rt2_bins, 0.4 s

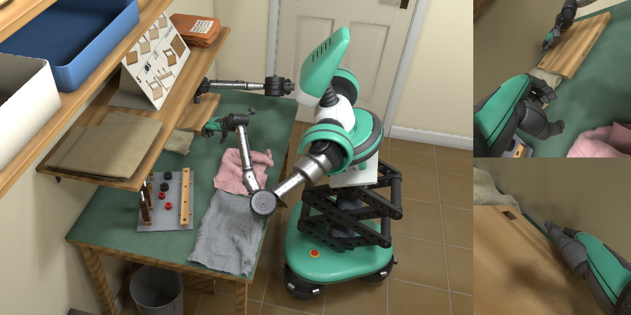R 868 -131 -3, 37 11 -92, 89 26 38, 0, tips 65 96 80, 23 80 105, 4 84 111, -13 78 106, -32 69 91. L 561 104 93, 16 -8 -98, -85 50 -18, 42, tips 15 -18 124, 21 -75 126, 4 -75 125, -13 -75 122, -27 -78 109. Base. Camera 133 1469 1286, 18 -72 -67, -97 -25 0

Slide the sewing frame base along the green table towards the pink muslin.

0 122 128 128 128 128 128 255 128 128 128 128 128 128 128 128 128 128 128 128 128 128 128 128 128 128 128 128 128 143 128 128 128 128 128 128 128 128 128 128 128 128 128 128 128 128 128 128
